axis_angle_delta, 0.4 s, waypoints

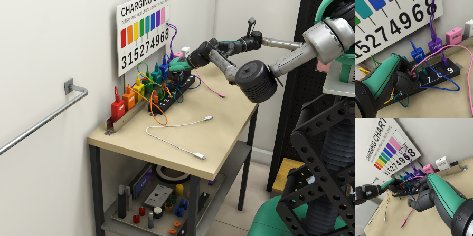R 504 -169 111, 0 98 -21, 100 0 0, 14, tips 15 26 124, 15 67 125, 7 43 74, -10 40 66, -21 39 59. L 605 14 54, 20 -22 -96, -98 -1 -20, 13, tips 15 -27 124, 15 -66 125, 6 -43 72, -10 -40 64, -21 -39 57. Base. Camera 28 1398 744, 33 -80 -50, -92 -40 4

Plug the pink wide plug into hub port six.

right position: 0.0 0.0 0.0; rotation: -0.93 -0.28 -0.23 0.1; gripper: 1.4; thumb: 0.0 0.0 0.0; index: 0.0 0.0 0.0; middle: 0.0 0.0 0.0; ring: 0.0 0.0 0.0; little: 0.1 0.0 -0.1
left position: 0.5 0.0 0.4; rotation: -0.56 0.81 -0.18 2.8; gripper: 1.5; thumb: -0.1 0.2 0.0; index: 0.0 -0.1 0.1; middle: 0.0 0.0 0.2; ring: 0.0 0.0 0.4; little: 0.0 0.0 0.2
base: 0.0 0.0 0.0
